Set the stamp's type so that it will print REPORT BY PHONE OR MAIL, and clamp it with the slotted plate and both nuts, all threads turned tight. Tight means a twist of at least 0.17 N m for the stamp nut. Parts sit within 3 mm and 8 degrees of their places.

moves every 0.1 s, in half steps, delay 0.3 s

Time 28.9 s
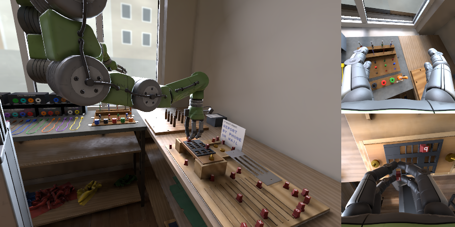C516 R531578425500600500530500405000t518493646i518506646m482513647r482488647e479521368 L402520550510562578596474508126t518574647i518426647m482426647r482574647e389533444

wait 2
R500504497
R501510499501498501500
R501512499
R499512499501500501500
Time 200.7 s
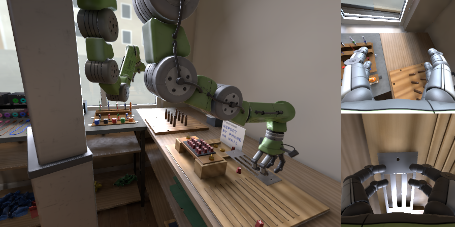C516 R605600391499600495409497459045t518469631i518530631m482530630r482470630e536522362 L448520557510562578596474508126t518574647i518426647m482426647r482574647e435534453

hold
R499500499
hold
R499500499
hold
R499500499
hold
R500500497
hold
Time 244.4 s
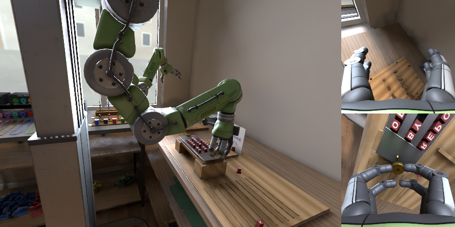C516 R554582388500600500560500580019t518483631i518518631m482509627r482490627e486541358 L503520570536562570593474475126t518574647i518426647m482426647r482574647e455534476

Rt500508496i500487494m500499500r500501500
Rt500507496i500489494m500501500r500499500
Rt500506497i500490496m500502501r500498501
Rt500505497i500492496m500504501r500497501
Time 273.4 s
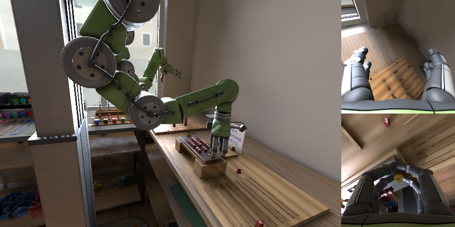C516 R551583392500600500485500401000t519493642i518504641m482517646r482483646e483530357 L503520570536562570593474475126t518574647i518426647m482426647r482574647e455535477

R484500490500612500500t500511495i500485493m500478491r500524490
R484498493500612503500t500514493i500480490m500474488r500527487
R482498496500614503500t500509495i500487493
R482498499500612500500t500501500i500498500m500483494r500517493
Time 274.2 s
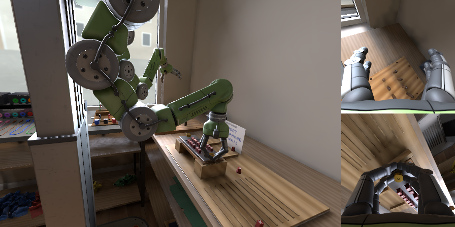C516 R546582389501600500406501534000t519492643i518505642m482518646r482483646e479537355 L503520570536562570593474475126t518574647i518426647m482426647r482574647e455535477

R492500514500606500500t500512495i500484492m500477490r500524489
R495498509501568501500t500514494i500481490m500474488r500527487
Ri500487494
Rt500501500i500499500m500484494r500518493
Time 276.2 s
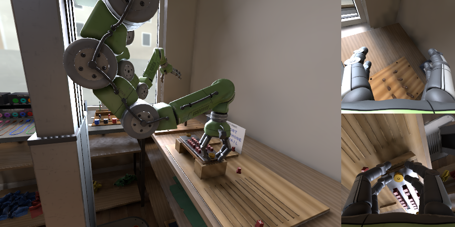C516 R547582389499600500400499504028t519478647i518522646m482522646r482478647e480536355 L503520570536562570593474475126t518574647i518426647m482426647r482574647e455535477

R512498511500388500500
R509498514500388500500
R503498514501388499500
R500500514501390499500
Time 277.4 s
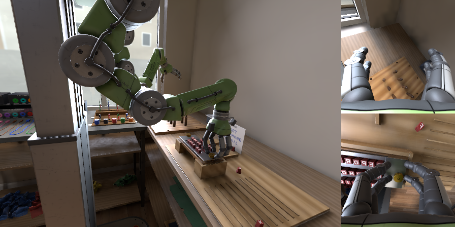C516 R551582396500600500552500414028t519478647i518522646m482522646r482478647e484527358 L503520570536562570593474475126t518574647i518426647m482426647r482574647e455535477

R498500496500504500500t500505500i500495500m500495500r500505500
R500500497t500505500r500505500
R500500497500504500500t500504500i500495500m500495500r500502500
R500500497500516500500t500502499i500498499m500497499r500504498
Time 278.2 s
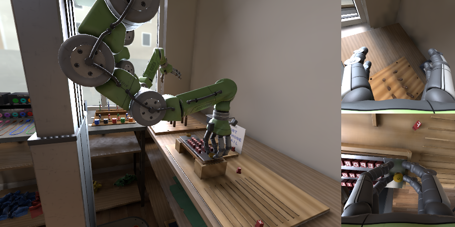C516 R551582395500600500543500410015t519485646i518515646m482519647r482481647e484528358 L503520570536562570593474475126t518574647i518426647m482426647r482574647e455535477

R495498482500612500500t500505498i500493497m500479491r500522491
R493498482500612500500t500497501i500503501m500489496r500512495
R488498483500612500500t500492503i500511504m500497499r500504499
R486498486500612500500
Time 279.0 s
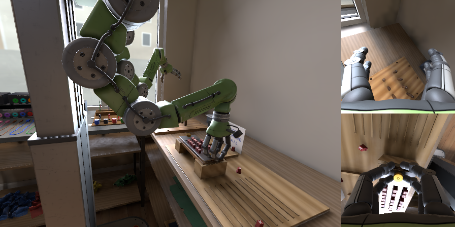C516 R549582389501600500412501453011t519486645i518513645m482518646r482481647e481534356 L503520570536562570593474475126t518574647i518426647m482426647r482574647e455535477

R483498503500612500500t500504499i500493497m500479491r500521491
R483498506500612500500t500496502i500503502m500489496r500511496
R486498509501612501500t500491503i500511504m500497499r500503499
R489498512501612501500r500504499
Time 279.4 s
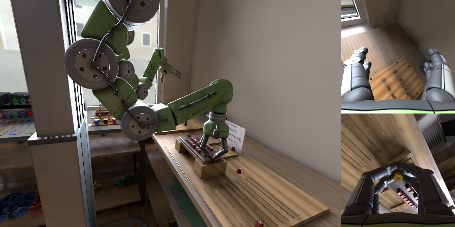C516 R546583389500600500403500525000t519493642i518504641m482517646r482483646e479537355 L503520570536562570593474475126t518574647i518426647m482426647r482574647e455535477

R492500514501606501500t500501499i500499499m500487495r500513495
R496500507500566500500t500512495i500485493m500477490r500523490
R499498501500524500500t500514494i500481491m500475489r500526488
R499498499i500486494m500475489
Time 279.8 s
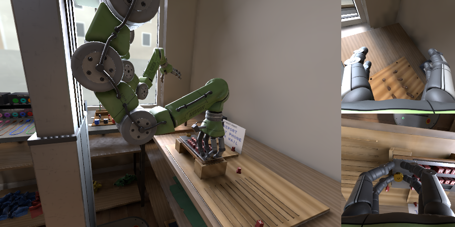C516 R543582391500600500462500592012t519485645i518513644m482519646r482482646e478540355 L503520570536562570593474475126t518574647i518426647m482426647r482574647e455535477

Rt500504499i500494498m500479492r500521491
Rt500499500i500499500m500484494r500516494
Rt500496501i500504501m500489496r500511496
R500498497500494500500t500490503i500512504m500497499r500502499
R500498494500478500500t500487503i500517505m500503500r500496500
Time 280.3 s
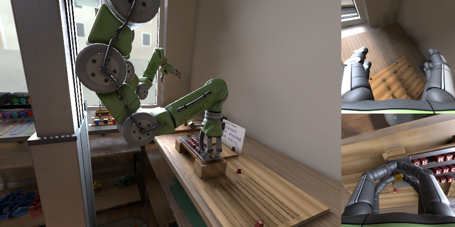C516 R543582392500600500481500598000t519492643i518504641m482518646r482483646e478541355 L503520570536562570593474475126t518574647i518426647m482426647r482574647e455535477

R500500492500458500500t500489503i500515504m500504501r500495501
R503500489500428500500m500504501
R507500484500404500500r500498500
R511500486500392500500i500501500m500501500
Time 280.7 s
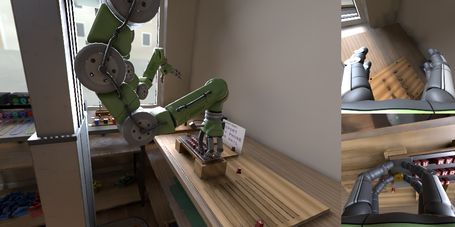C516 R543582392500600500470500595020t519481646i518517646m482520646r482480646e478541355 L503520570536562570593474475126t518574647i518426647m482426647r482574647e455535477

R512500487501388499500t500501500i500499500
R514498491501388499500i500499500
R515498495499390499500
R516498498499388499500
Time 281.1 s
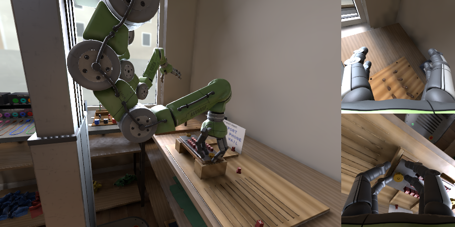C516 R545582389500600500415500553030t519477647i518523646m482522647r482478646e478538355 L503520570536562570593474475126t518574647i518426647m482426647r482574647e455535477

R516500501501388499500
R514500505501390499500
R512498508500390500500
R510498510499388499500
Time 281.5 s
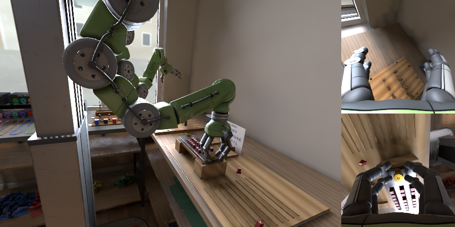C516 R548582389500600500401500483028t519478647i518522646m482522647r482478646e480535355 L503520570536562570593474475126t518574647i518426647m482426647r482574647e455535477

R507498513501388499500
R503500514501390499500
R500498514501390499500
R497498514500388500500
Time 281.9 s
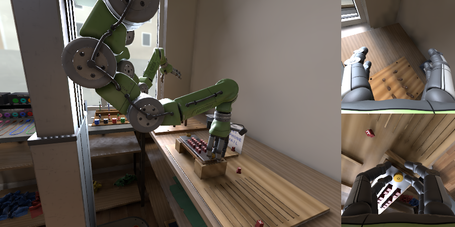C516 R551582391500600499446499416028t519478647i518522646m482522647r482478646e483532357 L503520570536562570593474475126t518574647i518426647m482426647r482574647e455535477

R496500513500396500500
R495500509501434499500
hold
hold
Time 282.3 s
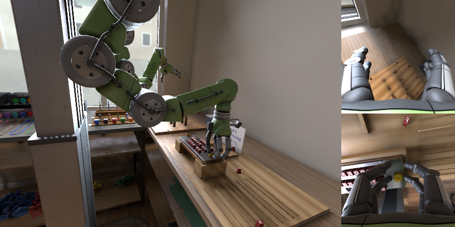C516 R551582395500600500534500406028t519478647i518522646m482522647r482478646e484528358 L503520570536562570593474475126t518574647i518426647m482426647r482574647e455535477

hold
Rt500503500i500498500m500497500r500502500
R500498497500502500500t500505500i500495500m500495500r500505500
Rt500505500m500495500
R500500497500504500500t500504500i500495500m500495500r500505500
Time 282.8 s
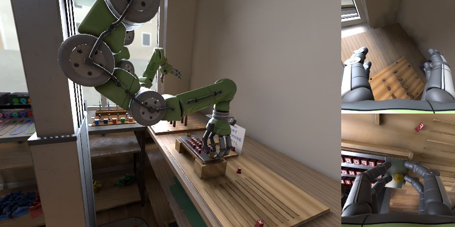C516 R551582396500600500552500414028t519478647i518522646m482522647r482478646e484528358 L503520570536562570593474475126t518574647i518426647m482426647r482574647e455535477

R500500494500516500500t500502499i500498499m500496499r500503499
R501500493500534500500t500507497i500490496m500488495r500511496
R503500489500568500500t500512494i500482492m500479491r500520491
R501498484500596500500t500515493i500479490m500474488r500526488
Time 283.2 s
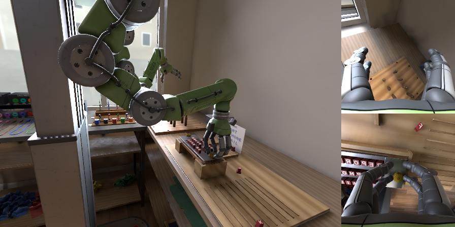C516 R551582395500600500550500414018t519484647i518517646m482519647r482481647e484528358 L503520570536562570593474475126t518574647i518426647m482426647r482574647e455535477

R498498482500610500500t500510495
R495498482500612500500t500505498i500493497m500479491r500521491e494508494
R493498482500612500500t500497501i500503501m500489496r500511496
R490498485500612500500t500492503i500511504m500497499r500503499
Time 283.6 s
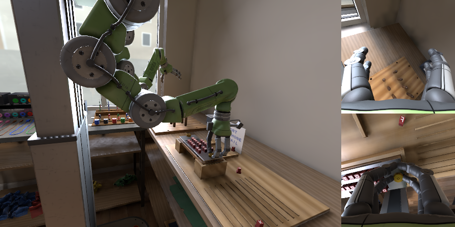C516 R551583393500600500506500400000t519493642i518505641m482517646r482482646e484529357 L503520570536562570593474475126t518574647i518426647m482426647r482574647e455535477

R487498488500612500500
R484498490501612501500t500498501i500504501m500492497r500508498
R483500492501612501500t500508497i500489496m500481493r500517494
R482500496500614500500t500515494i500480491m500474488r500525489
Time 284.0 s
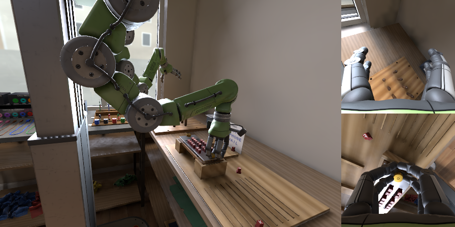C516 R550582390500600500430500428002t519490644i518508643m482518646r482482646e482532356 L503520570536562570593474475126t518574647i518426647m482426647r482574647e455535477

R480498500500614500500m500474488
R483498503501612501500t500504498i500493497m500478491r500520492
R485500507501612501500t500491504i500511506m500498501r500502501
R486498509500612500500t500490504i500512505m500497501r500503501
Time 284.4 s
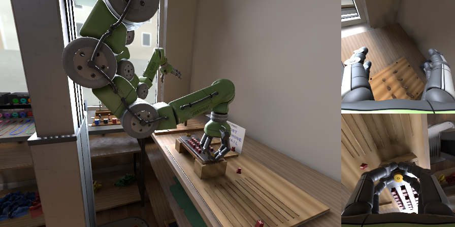C516 R547582389500600500400500504000t519493643i518505642m482517646r482483646e479536355 L503520570536562570593474475126t518574647i518426647m482426647r482574647e455535477

R489498512500612503500t500492503i500510504m500496500
R493502513501606501500t500497501r500505499
R496502507500566500500m500494498r500506499
R497500500500524500500m500493498
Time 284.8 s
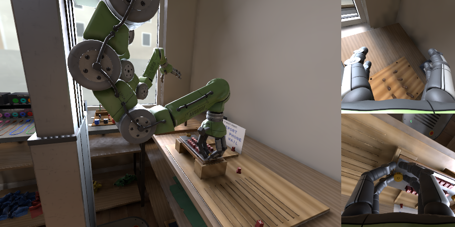C516 R544582390501600500435501576009t519487646i518511646m482519648r482482647e478539354 L503520570536562570593474475126t518574647i518426647m482426647r482574647e455535477

Rt500501500i500499500r500507498
Rm500492498r500507498
Rm500491497r500508497
Rr500508497
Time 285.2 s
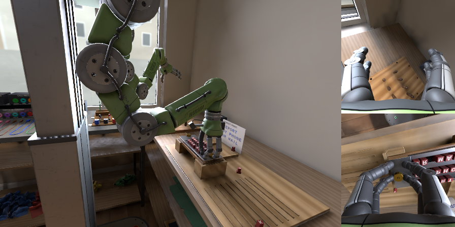C516 R543582392501600500481500598016t519484647i518516647m482519648r482482648e478541355 L503520570536562570593474475126t518574647i518426647m482426647r482574647e455535477

R499500499t500494500i500506500m500496497r500502497
Rt500493500i500507500m500498497r500500498
R498500496500488500500m500499497r500500498
R501498493500470500500m500499498r500500499
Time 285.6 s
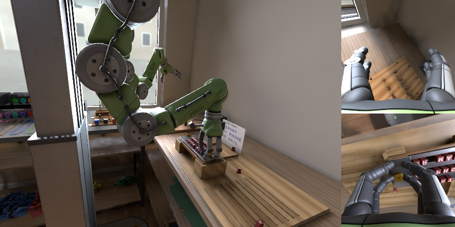C516 R543582392500600500481500598014t519485647i518515647m482519648r482482648e478541355 L503520570536562570593474475126t518574647i518426647m482426647r482574647e455535477

R503498489500442500500m500500499r500499499
R505498486500414500500i500501500
R508500486500396500500r500498500
R512500487500390500500m500501500r500498501
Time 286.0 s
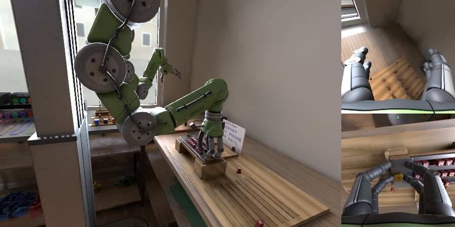C516 R543582392500600500465500594027t519478647i518521647m482519645r482481646e478541355 L503520570536562570593474475126t518574647i518426647m482426647r482574647e455535477

R512500490500388500500
R515498493501388499500m500502501
R515500495501390499500
R516498498500388497500m500501501
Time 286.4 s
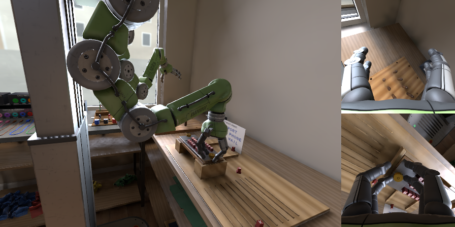C516 R545582389500600500410500544028t519478647i518522647m482520645r482479646e478538355 L503520570536562570593474475126t518574647i518426647m482426647r482574647e455535477

R514498503499388499500
R513498507499390499500
R512500511501390499500
R509500511501388499500
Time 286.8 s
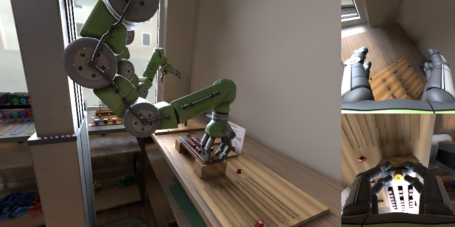C516 R549582389500600500407500463028t519478647i518522647m482522646r482478646e480535355 L503520570536562570593474475126t518574647i518426647m482426647r482574647e455535477

R505500513500388500500e509478505 Le500502500
R503498514500390500500
R499498516501390499500
R495500514501388499500
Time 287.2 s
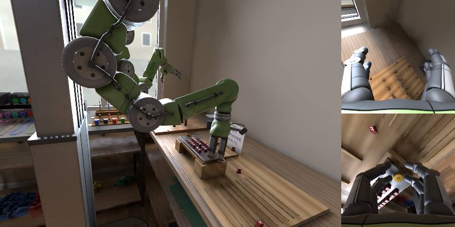C516 R551583391500600500464500407028t519478647i518522647m482522646r482478646e483532357 L503520570536562570593474475126t518574647i518426647m482426647r482574647e455535477

R493500510500414500500
R496498504500458500500
hold
hold
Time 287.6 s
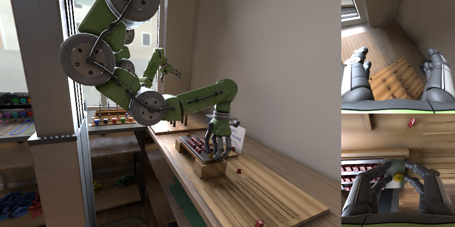C516 R551582395500600500543500410028t519478647i518522647m482522646r482478646e484527358 L503520570536562570593474475126t518574647i518426647m482426647r482574647e455535477

Rt500503500i500497500m500498500r500502500
R500498497501502499500t500505500i500495500m500496500r500504500
Rt500505500i500495500m500496500
R500500497500504500500t500504500i500495500m500496500r500504500
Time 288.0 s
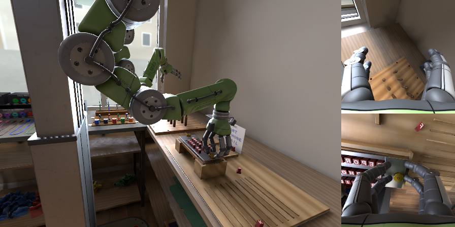C516 R551582396500600500552500414028t519478647i518522647m482522646r482478646e484527358 L503520570536562570593474475126t518574647i518426647m482426647r482574647e455535477

R498500496500516500500t500501500i500499500m500499500r500501500
R501500493500536500500t500504498i500493497m500492497r500508497
R503500489500568500500t500510495i500485493m500483493r500517493
R502498483500596500500t500516493i500477489m500475489r500525489
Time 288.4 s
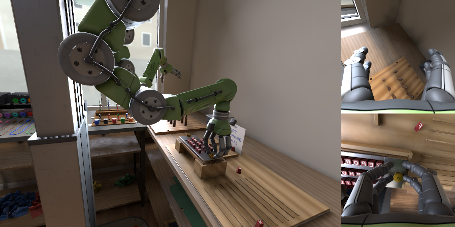C516 R551582395500600500549500413017t519484647i518516647m482519647r482481647e484527358 L503520570536562570593474475126t518574647i518426647m482426647r482574647e455535477

R500498480500610500500m500475489
R495498482500612500500t500505498i500493497m500480492r500520492
R493498482500612500500t500498501i500503502m500490497r500511497
R490498485500612500500t500492502i500510504m500498499r500503499
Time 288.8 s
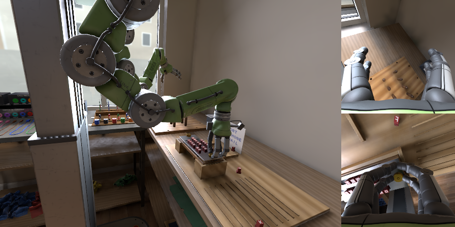C516 R551582393500600500506500400000t519492643i518504641m482517646r482482646e484529357 L503520570536562570593474475126t518574647i518426647m482426647r482574647e455535477

R486498486500612500500t500493502m500497499r500503499
R483500489501612501500t500498501i500503501m500493498r500507498
R483500492501612501500t500508497i500490495m500483493r500517493
R482500496500614500500t500515493i500480490m500475488r500525488
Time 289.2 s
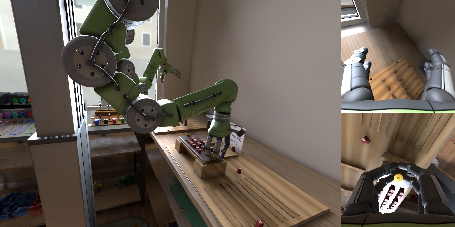C516 R550582390500600500430500428001t519490644i518507643m482518646r482482646e482532356 L503520570536562570593474475126t518574647i518426647m482426647r482574647e455535477

R482500499499614501500t500512495i500483492r500525489
R483498503501612501500t500504498i500493497m500480491r500520491
R485498507501612501500t500497501i500503502m500490497r500510497
R486498509501614501500t500492503i500511504m500497500r500502500
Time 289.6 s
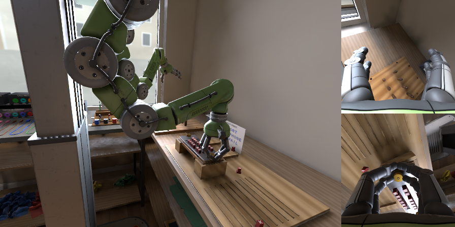C516 R546583389501600500401501514000t519493642i518504641m482517645r482483646e479536355 L503520570536562570593474475126t518574647i518426647m482426647r482574647e455535477

R489498512500614500500
R490500513500604500500t500498501i500503501m500492498r500507498
R496500507501566501500t500508497i500489495m500482493r500517493
R499500501501524501500t500514493i500480490m500474488r500525488
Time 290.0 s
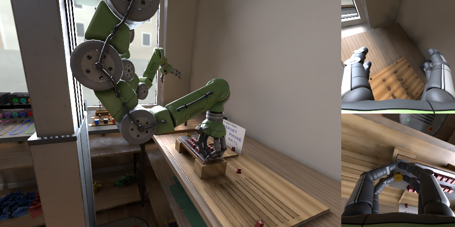C516 R543582391500600500444500583006t519487645i518510644m482519647r482482646e478539354 L503520570536562570593474475126t518574647i518426647m482426647r482574647e455535477

Rm500475488
Rt500505498i500493497m500479491r500520491
Rt500501500i500499500m500485494r500515494
Rt500497501i500504502m500489496r500511496
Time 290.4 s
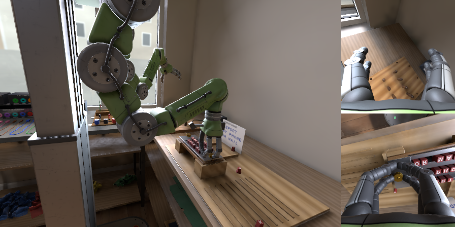C516 R543582392500600500481500598000t519492642i518504641m482517646r482483646e478541355 L503520570536562570593474475126t518574647i518426647m482426647r482574647e455535477

R500498497500496500500t500490502i500513504m500498499r500502499
R500498494500478500500t500486503i500517505m500504500r500496501
R500498492500458500500i500515504m500504500r500496501
R504500487500428500500t500494502m500504501r500496501
R508500486500402500500
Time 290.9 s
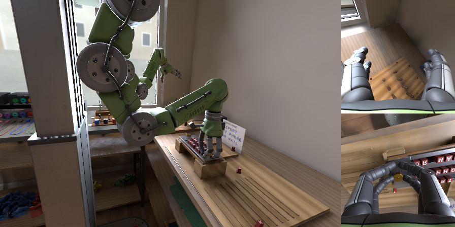C516 R543582392500600500478500597010t519486644i518511644m482519646r482482646e478541355 L503520570536562570593474475126t518574647i518426647m482426647r482574647e455535477

R508500486500390500500i500501500m500501500r500499500
R512498487501388499500t500501500
R514500491501388499500i500499500
R515498495499388499500
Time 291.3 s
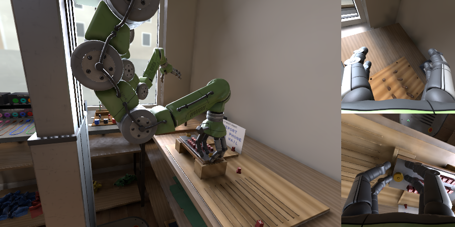C516 R544582390500600500427500569030t519477647i518523647m482522647r482478647e478539355 L503520570536562570593474475126t518574647i518426647m482426647r482574647e455535477

R516498498499388499500
R517498502501386499500
R514500505501388499500
R512500508500388497500
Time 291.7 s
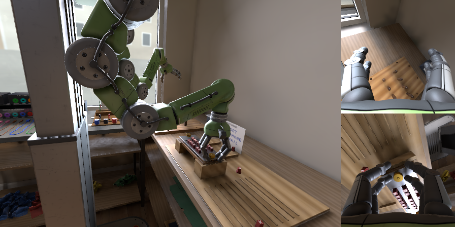C516 R547582389500600500400500493028t519478647i518522647m482522646r482478647e479536355 L503520570536562570593474475126t518574647i518426647m482426647r482574647e455535477

R510498510499388499500
R507498513500388500500
R503498514500388500500
R500500514501396499500
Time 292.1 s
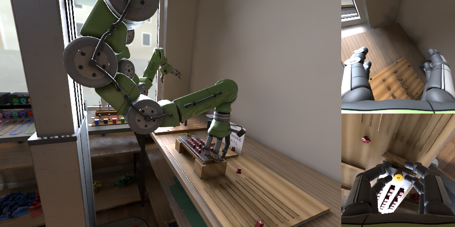C516 R551582390500600500439500421028t519478647i518522647m482522646r482478647e482533356 L503520570536562570593474475126t518574647i518426647m482426647r482574647e455535477

R499500507501434499500
R499498501501476499500
Re503488500
hold
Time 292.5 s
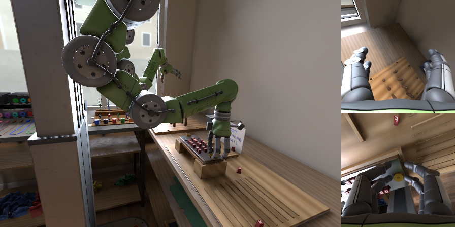C516 R551583394500600500511500401028t519478647i518522647m482522646r482478647e484530358 L503520570536562570593474475126t518574647i518426647m482426647r482574647e455535477

hold
R499500499500502500500t500503500i500497500m500498500r500503500
Rt500505500i500495500m500495500r500505500
Rt500505500i500495500r500505500
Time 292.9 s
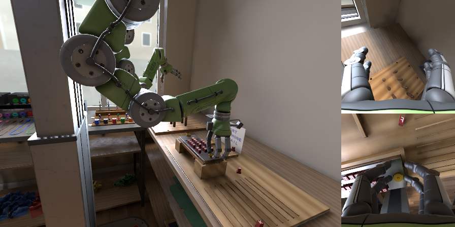C516 R551582394500600500516500401028t519478647i518522647m482522646r482478647e484528357 L503520570536562570593474475126t518574647i518426647m482426647r482574647e455535477

R498498496500504500500t500504500i500495500m500495500r500505500
R500498494500516500500t500502499i500497499m500497499r500503499
R500500492500534500500t500506497i500490496m500489496r500512495
R498500487500568500500t500512495i500482492m500480492r500521491
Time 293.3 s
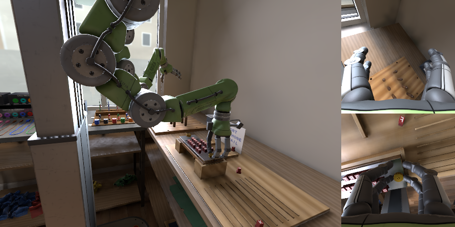C516 R551582394500600500515500401020t519482647i518518647m482520647r482481647e484529358 L503520570536562570593474475126t518574647i518426647m482426647r482574647e455535477

R497498483500598500500t500515493i500479489m500475488r500526487
R493498482500612500500t500510495i500485492r500526488
R488498483500614500500t500505498i500493497m500479491r500522491
R486498486500612500500t500497501i500503502m500489496r500512496
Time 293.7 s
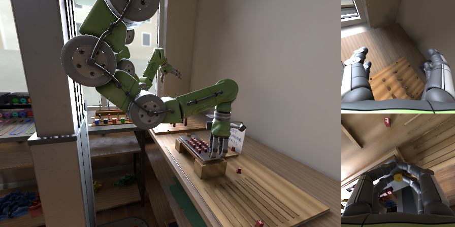C516 R551583392500600500477500403000t519492643i518505642m482518646r482482646e483530357 L503520570536562570593474475126t518574647i518426647m482426647r482574647e455535477

R484498488501614501500t500492503i500511504m500497499r500504499
R483498492501614501500m500497499
R482498496500612500500t500498501i500504501m500493498r500509497
R482500499500612500500t500508496i500489495m500482493r500518492
